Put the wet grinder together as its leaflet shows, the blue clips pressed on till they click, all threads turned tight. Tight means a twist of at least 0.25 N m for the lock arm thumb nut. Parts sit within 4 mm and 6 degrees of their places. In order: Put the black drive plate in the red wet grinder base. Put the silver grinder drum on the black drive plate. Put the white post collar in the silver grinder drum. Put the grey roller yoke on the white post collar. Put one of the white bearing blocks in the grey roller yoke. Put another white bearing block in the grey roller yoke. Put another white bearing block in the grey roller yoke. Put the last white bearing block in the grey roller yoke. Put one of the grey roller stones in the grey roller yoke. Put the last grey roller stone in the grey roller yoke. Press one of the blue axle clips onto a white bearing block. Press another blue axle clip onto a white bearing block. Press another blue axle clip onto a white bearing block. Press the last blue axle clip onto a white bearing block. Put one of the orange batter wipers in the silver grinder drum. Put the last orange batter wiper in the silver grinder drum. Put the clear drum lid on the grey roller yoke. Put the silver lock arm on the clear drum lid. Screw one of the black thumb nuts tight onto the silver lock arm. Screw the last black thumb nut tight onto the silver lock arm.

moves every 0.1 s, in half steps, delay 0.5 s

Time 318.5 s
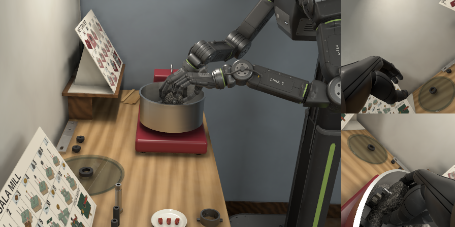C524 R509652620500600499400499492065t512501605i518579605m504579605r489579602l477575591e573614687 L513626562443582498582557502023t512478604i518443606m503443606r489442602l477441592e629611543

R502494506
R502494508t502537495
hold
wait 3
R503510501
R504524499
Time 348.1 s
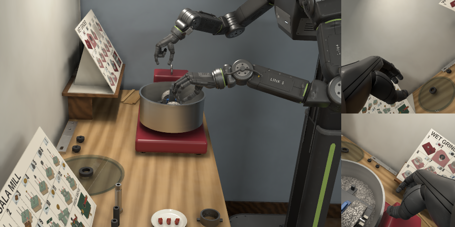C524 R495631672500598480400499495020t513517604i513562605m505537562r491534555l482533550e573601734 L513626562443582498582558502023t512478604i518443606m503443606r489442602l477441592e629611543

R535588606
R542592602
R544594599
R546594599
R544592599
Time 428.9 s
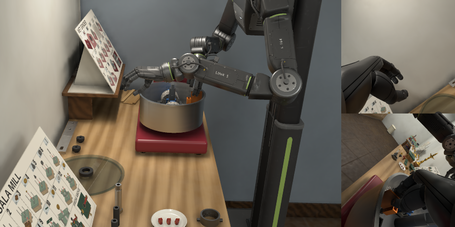C524 R530653639484598486502487401000t511532604i519543606m505545605r491536547l482535543e565621735 L474626572443582498582557502023t512478604i518443606m503443606r489442602l477441592e590611552

R503514503
hold
hold
hold
hold
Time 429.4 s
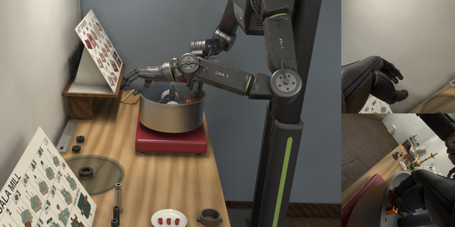C524 R530656639483598487502487401000t511532604i519543606m505545605r491536547l482535543e566621735 L474626572443582498582557502023t512478604i518443606m503443606r489442602l477441592e590611552

R501500502t502512496i499493497m500495497
R501498504t500503499i500498499m500498499
Rt500499500i500501500m500501500
Rt500499500i500501500m500501500
Rt500498500i500502500m500502500
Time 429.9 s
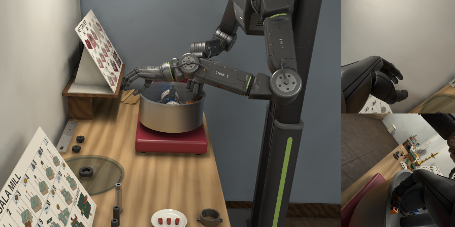C524 R530658639483598487502487401000t511532604i519543606m505545605r491536547l482535543e566621735 L474626572443582498582557502023t512478604i518443606m503443606r489442602l477441592e590611552

Rt500498500i500502500m500502500
Rt500494500i499508500m500507500r500500501l500500501
Rt501494500i500509500r500499503l500499503
Rt501497500r500498506
Rt501499500i501503500l501499504
R501488502r500500503l500500503
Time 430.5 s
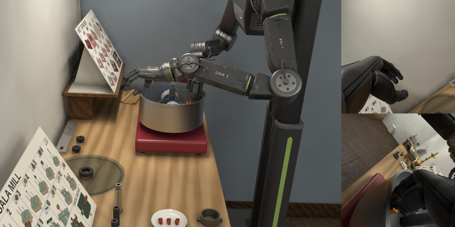C524 R530657640483598487502487401003t511530604i519545606m505547605r491536547l482535543e566621735 L474626572443582498582557502023t512478604i518443606m503443606r489442602l477441592e590611552

R501468502r500500502e489496504
R503444501t500499500m500501500r500500502e484496501
R503424501l500500501e479496498
R503414501r500500502e477498495
R503418501e476498491
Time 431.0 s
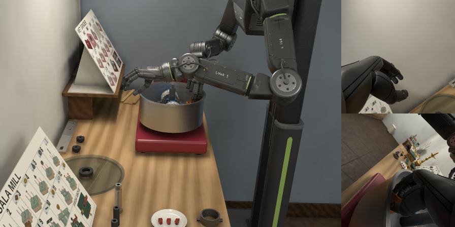C524 R530657640484598487502487401016t512525604i520554606m505554605r491534552l482533547e566621735 L474626572443582498582557502023t512478604i518443606m503443606r489442602l477441592e590611552

R503432501l501500501e478500490
R503450501e482500491
R503468501e487500493
Rl500499501
hold
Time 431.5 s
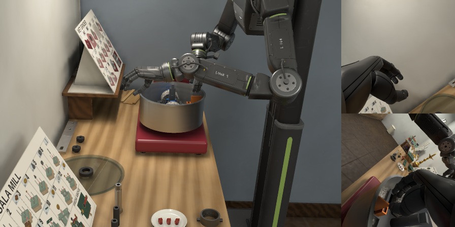C524 R530643640483598486502487401017t512524604i520554606m505554605r492534555l481534549e562620735 L474626572443582498582557502023t512478604i518443606m503443606r489442602l477441592e590611552

hold
hold
B501501500
B504508500
B511522500
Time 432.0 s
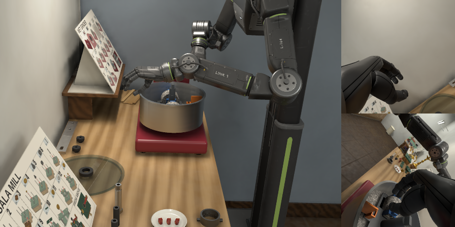C524 R530636640484598487502487401017t512524604i520554606m505554605r492534556l482533550e560620734 L474626572443582498582557502023t512478604i518443606m503443606r489442602l477441592e590611552

B518535499
B523543499
B523544499
B520538500
B514526500
R509496516
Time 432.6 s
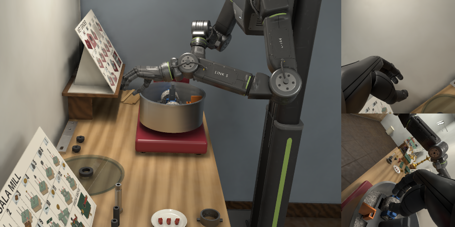C524 R528636636483598486502486401017t512524604i520554606m505554605r492534556l482533550e556620725 L472625568442582497582558502023t512478604i518443606m503443606r489442602l477441592e586611544

hold
hold
hold
hold
hold
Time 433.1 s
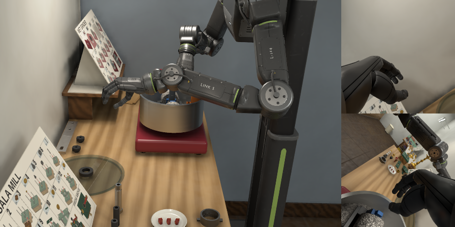C524 R517636614484598487502487401017t512524604i520554606m505554605r492534556l482533550e548620710 L461627546443582499582557502023t512478604i518443606m503443606r489442602l477441592e577611528

hold
hold
hold
hold
hold
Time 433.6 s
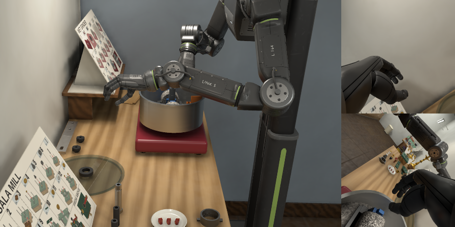C524 R518636616483598487502487401017t512524604i520554606m505554605r492534556l482533550e548620709 L461626548443582498582557502023t512478604i518443606m503443606r489442602l477441592e577611528

hold
R490494522501498496500
R480490548501496491500
R466484580502494487500
R455480604505494482500
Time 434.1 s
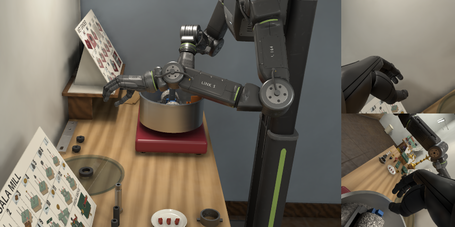C524 R518636616483598486502487401017t512524604i520554606m505554605r492534556l482533550e548620709 L462626548442582498582558502023t512478604i518443606m503443606r489442602l477441592e577611528

R447480619506492479500
R448484627506492479500e479424593
R451488633504492486500
R456494635502494493500
R461500638501494497500
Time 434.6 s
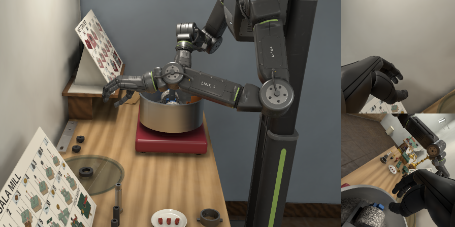C524 R514634626490599487504488401017t512524604i520554606m505554605r492534556l482533550e545615718 L461626548442582498582558502023t512478604i518443606m503443606r489442602l477441592e577611528

R466508639500494500500
R470512637501494502500
R472514639501496504500
R472516639501496504500
R474516638501496504500
